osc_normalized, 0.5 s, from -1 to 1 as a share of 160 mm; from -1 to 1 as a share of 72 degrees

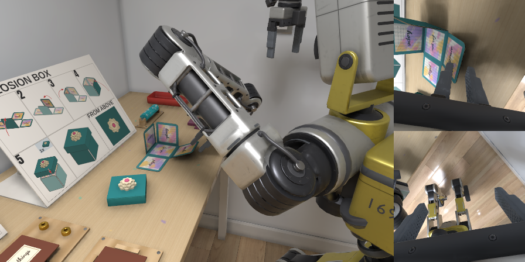R 358 -187 292, 0 0 -100, 0 -100 0, 110. L 421 87 42, 53 36 -77, -63 -44 -64, 21. Base. Camera -167 557 462, 70 -55 -45, -62 -78 0

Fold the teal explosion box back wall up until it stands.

[0.000, 0.000, 0.000, 0.000, 0.000, 0.000, -1.00, 0.028, 0.019, -0.024, 0.000, 0.000, 0.000, 0.82, 0.000, 0.000, 0.000]
